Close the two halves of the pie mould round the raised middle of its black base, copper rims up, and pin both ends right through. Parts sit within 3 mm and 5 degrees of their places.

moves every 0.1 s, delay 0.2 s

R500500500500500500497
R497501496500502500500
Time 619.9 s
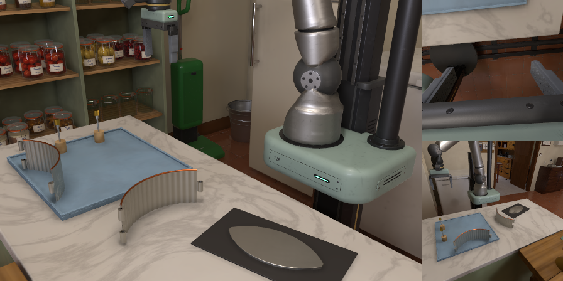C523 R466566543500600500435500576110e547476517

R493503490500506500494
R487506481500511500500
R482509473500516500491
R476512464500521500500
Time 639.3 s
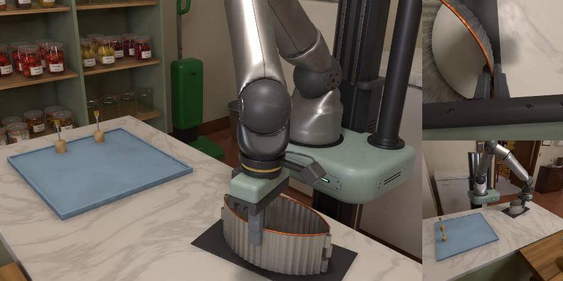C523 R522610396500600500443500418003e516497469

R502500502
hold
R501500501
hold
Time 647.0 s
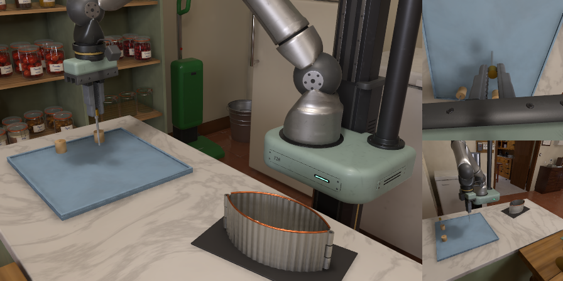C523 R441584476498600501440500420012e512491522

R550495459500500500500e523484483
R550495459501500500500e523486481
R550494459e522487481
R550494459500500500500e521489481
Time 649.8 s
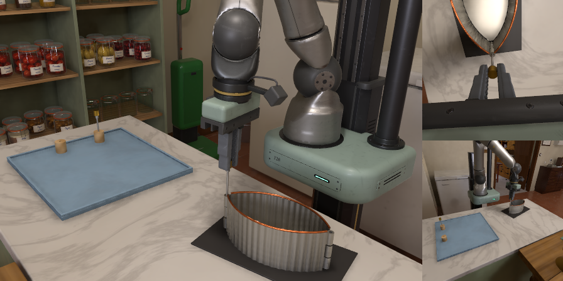C523 R510590422496600501440498420013e528482495

R500515500
R500515500
R500514500
R500512499
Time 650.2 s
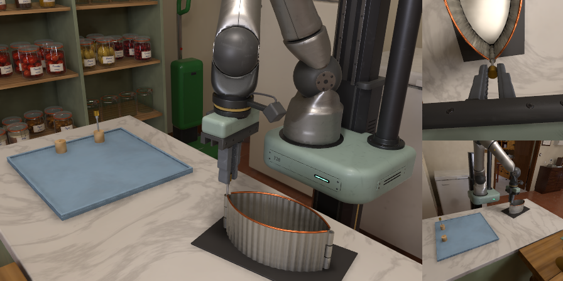C523 R509597422496600501440498420013e525484493

R500508500
R500505500
hold
R500501500
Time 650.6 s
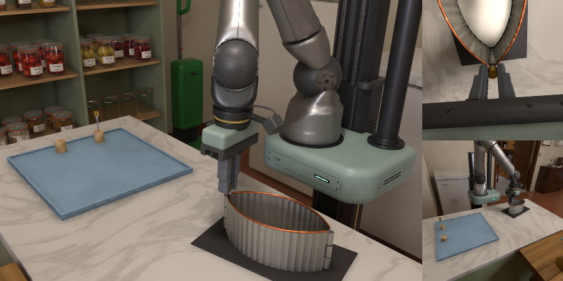C523 R509601422496600501440498420013e523486491

hold
hold
R500500500500500500518
hold
hold
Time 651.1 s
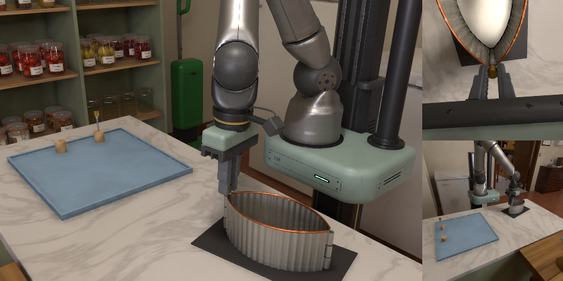C523 R509601422496600501440498420015e523486491

hold
R500498500
R500490500
R499481501
R494476507
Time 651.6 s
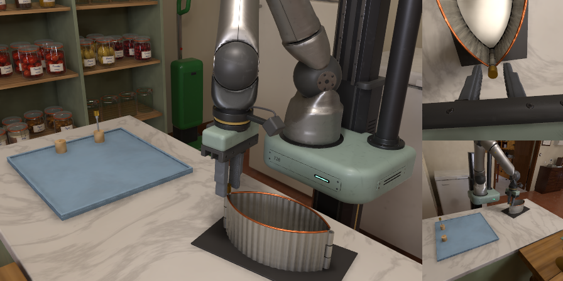C523 R510600422496600501440498420031e524485492

R487476516
R477484529500501499500e510493524
R468494540500502499503
R461500547
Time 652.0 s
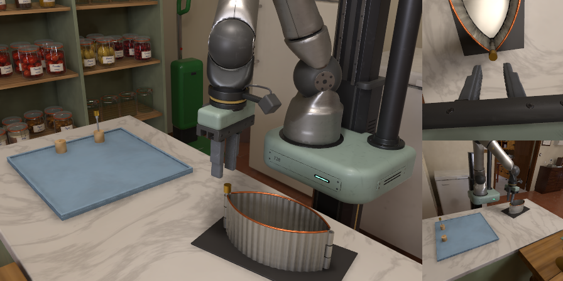C523 R505590427496600500440498420031e530481500

R460501549500501500500
R459502550500502499500
R459502550
R459502550500501500500
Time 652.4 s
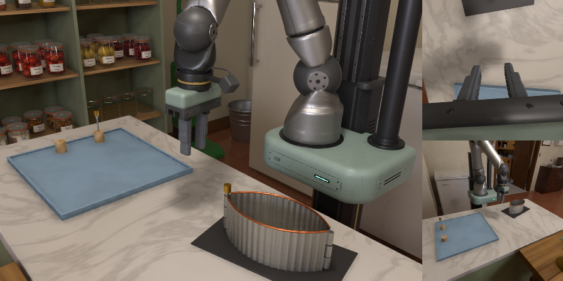C523 R488590447497600500438499422034e531480510

R459502551500502500503e489507524
R458502551e486509526
R458502550500502500500e485511524
R459502550e485512524
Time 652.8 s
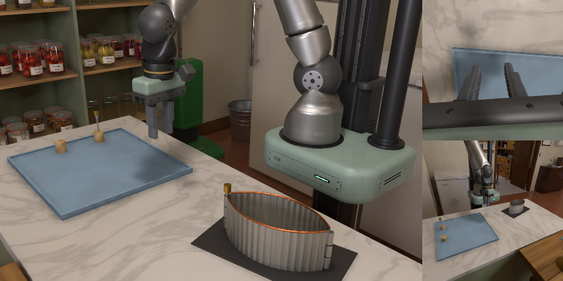C523 R469591469499600500436499424037e526483521

R459502551501501500503
R459502550501502500500
R459502550500502500500
R459501550500502500500
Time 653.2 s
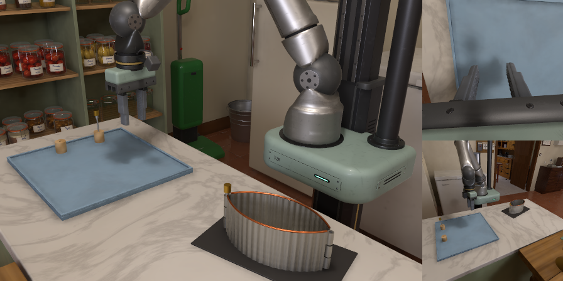C523 R451592491499600500434499425040e519489531

R459502549
R463502544500501500500
R468501539e483522518
R476501530500501500500
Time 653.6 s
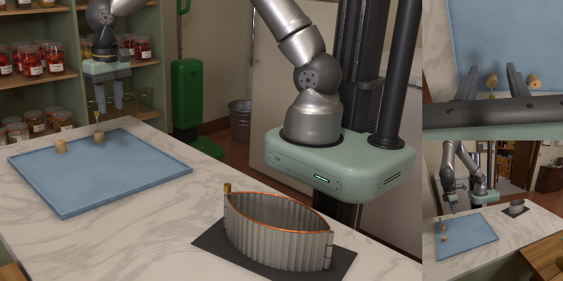C523 R432592513500600500432500427040e510498540

R484501520
R492500509
hold
hold
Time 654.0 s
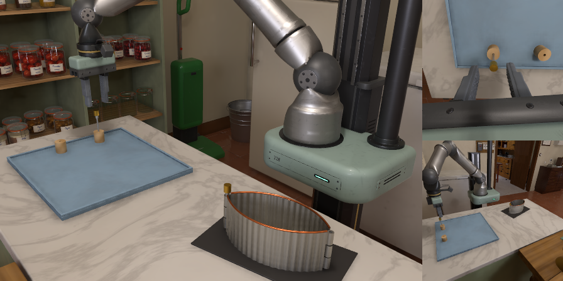C523 R423593524500600499431500427040e506504544

hold
R500508500500500500497
R499516499500500500493
R499519499
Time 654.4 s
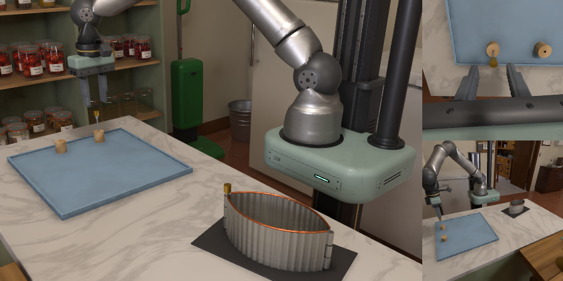C523 R423593525500600500431500427039e505505544

R500517499
R500510499
hold
hold
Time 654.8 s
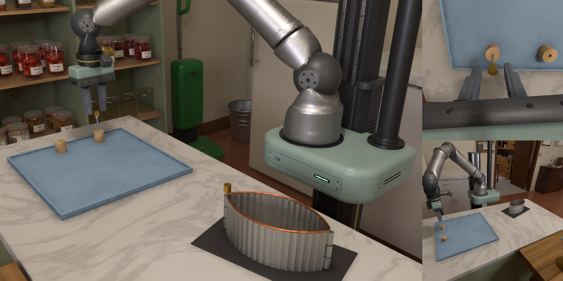C523 R423601524500600499431500427033e503507545

hold
R500500500500500500467
hold
hold
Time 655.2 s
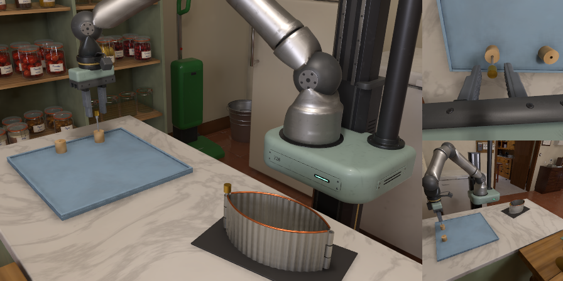C523 R423601524500600500431500427015e503507545

hold
R500495500
R499485501
R500476500
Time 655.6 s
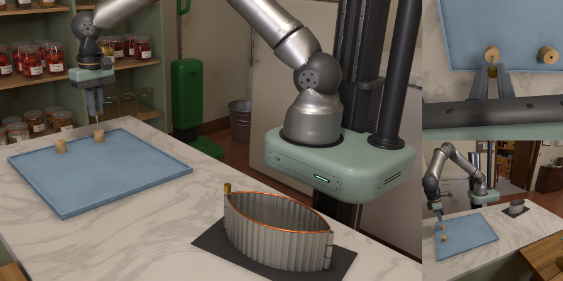C523 R422600524500600500431500427012e503507545

R501473498
R509477490
R521484479
R532489467501500500500
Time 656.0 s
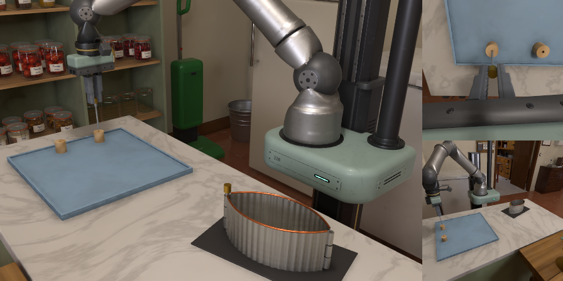C523 R424590522500600499431500427012e507502543

R540492458e525474483
R545494453500500500500e527475481
R546495452500500500500e528476478
R546495451e527478475
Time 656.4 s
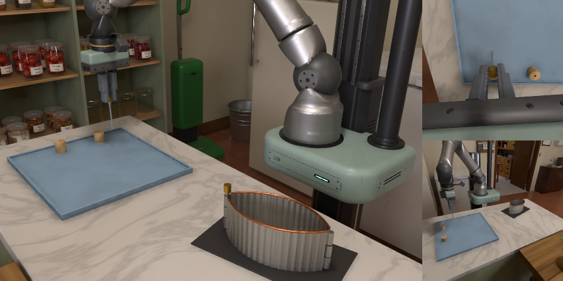C523 R441586505499600501431500427012e518491535

R546494451500500500500e527480474
R546494451e527482474
R546494451500500500500
R546494451
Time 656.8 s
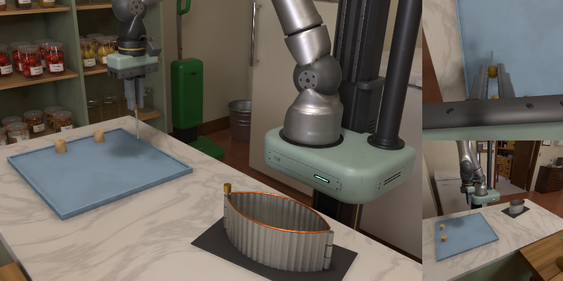C523 R462584484498600501431500427012e531481524

R546494452500500500500
R546495452
R546495451500500500500
R546494451
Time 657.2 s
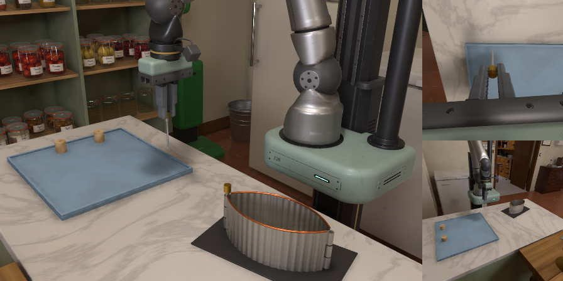C523 R483581463498600502431500427012e544476512

R546494451
R546494451500500500500e501500491
R545494451e491502493
R545494451e485504490
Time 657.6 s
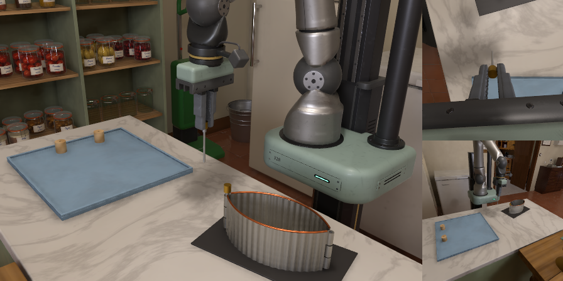C523 R503579442497600502431499428012e550475505

R546495450500499500500
R546495451
R546495451500500500500
R545494452
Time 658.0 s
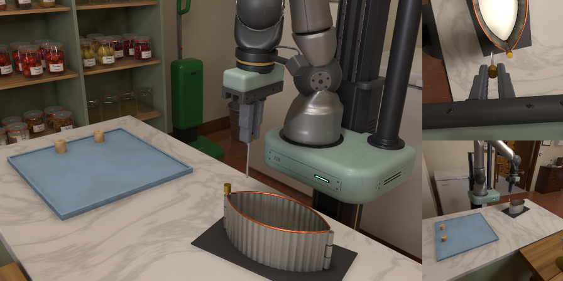C523 R524576421497600503432500427012e542477498

R545494452500500500500
R542498456
R536505463500500500500
R525511474
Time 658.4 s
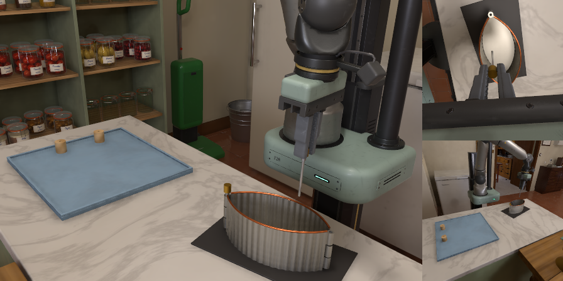C523 R544574400496600504431500427012e534483482

R513517486
R505515495
R501507499
hold
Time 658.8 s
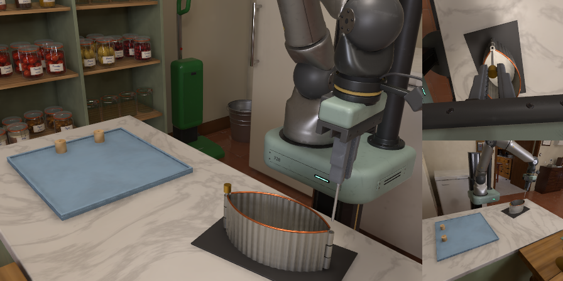C523 R551581393496600503431500427012e533487472

hold
hold
R499503501499500499505
R497506502498500499500e494501504
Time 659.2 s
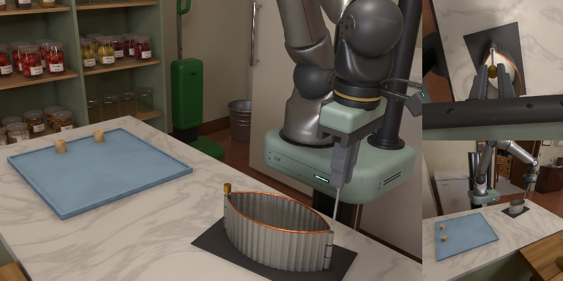C523 R551581393496600503431500427012e532487472

R497506502
R499506501
R500507500
R500508500
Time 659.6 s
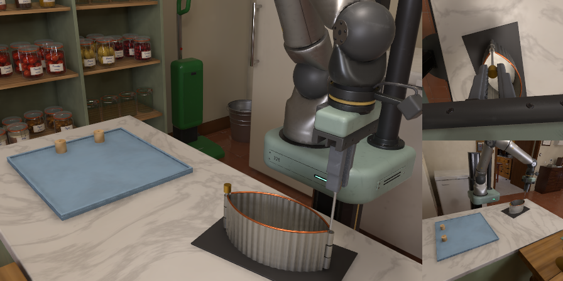C523 R550583394497600502431499427013e531488473

R500510500
R500512500
R500513500
R500514500
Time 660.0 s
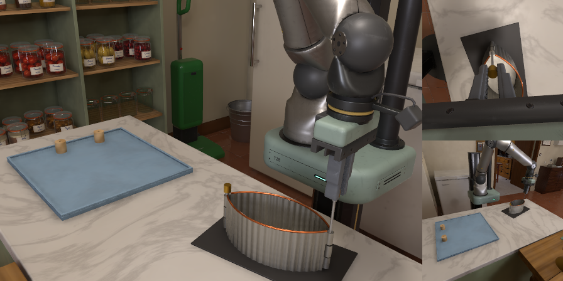C523 R550588393497600502431499427013e530489471

R500515500
R500516500
R500515500
R501514500
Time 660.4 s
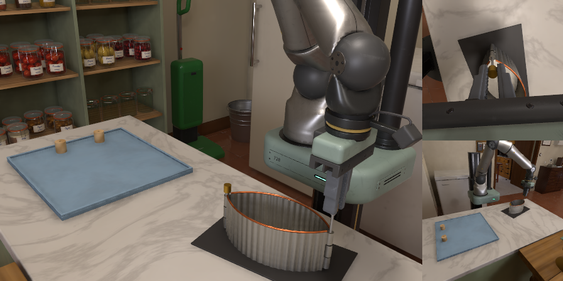C523 R550594393497600502431499427013e528491468

R501512500
R500511500
R500507500
R500504500
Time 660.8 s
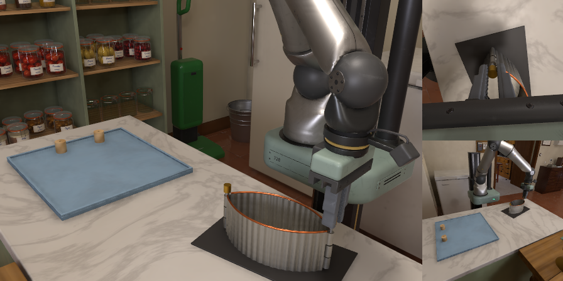C523 R550600393497600502431499427013e528493465

hold
hold
R500500500500500499518
hold
hold
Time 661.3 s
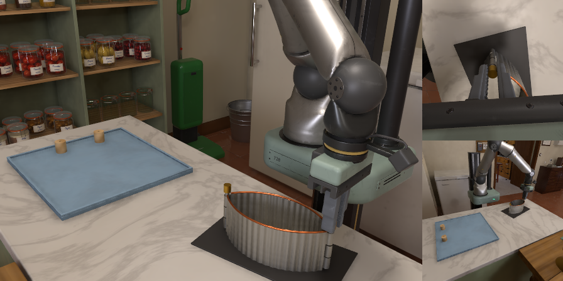C523 R550601393498600502431500427018e527493465

hold
R500499500500500500503
R500491500
R501481501500500500514
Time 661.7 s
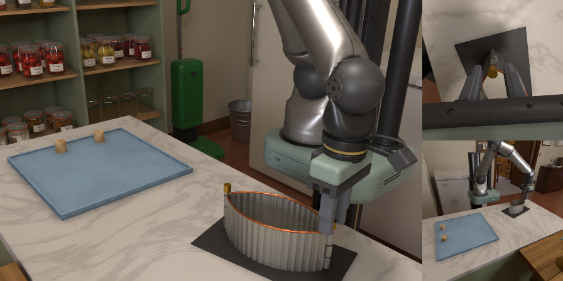C523 R550601393498600502431500427034e527493465

R502469506
R502462513500500500520
R504461520
R505465524500500500509e519480534
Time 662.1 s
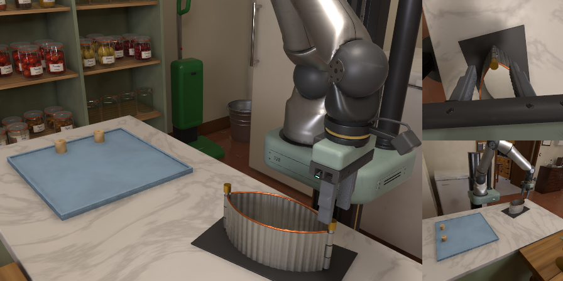C523 R551591395498600501431500427062e531487473

R504475522
R503484515
R502493507
hold
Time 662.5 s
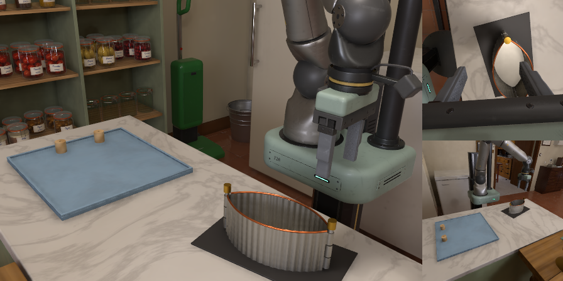C523 R553577405498600501431499427077e539480486

hold
R500500500
hold
hold
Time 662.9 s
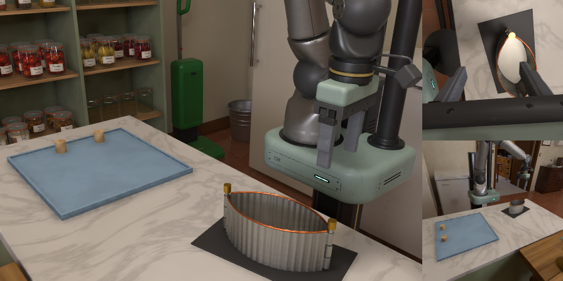C523 R553576406498600501431499427077e539480486

hold
hold
hold
hold
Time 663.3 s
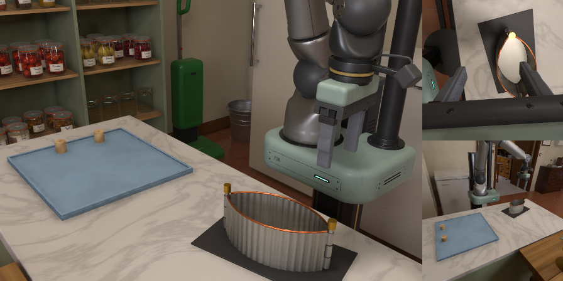C523 R553576406498600501431499427077e539480486

hold
hold
hold
hold
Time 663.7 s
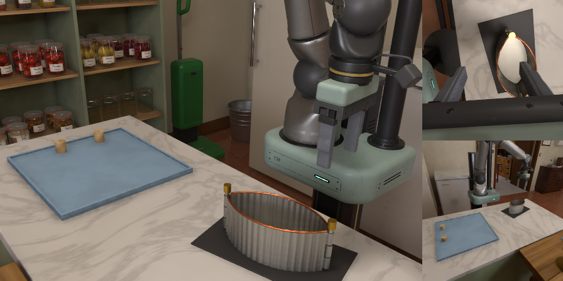C523 R553576406498600501431499427077e539480486

done
